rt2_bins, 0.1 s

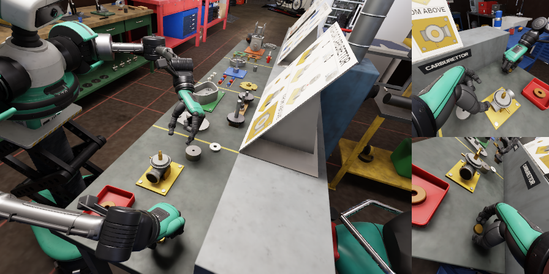R 638 -319 17, 0 -1 -100, 26 97 -1, 33, tips 15 23 124, 24 71 125, 7 71 125, -10 41 66, -21 39 60. L 603 -75 132, -19 -53 -83, -92 40 -5, 34, tips 14 -13 124, 15 -80 126, 6 -43 75, -10 -40 66, -21 -39 60. Camera 762 -558 537, -13 77 -62, 97 24 9

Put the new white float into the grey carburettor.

0 128 128 128 128 128 128 167 128 128 128 128 128 128 128 128 128 128 128 128 128 128 128 137 144 128 125 130 135 164 128 128 128 128 128 128 128 128 128 128 128 128 128 128 128
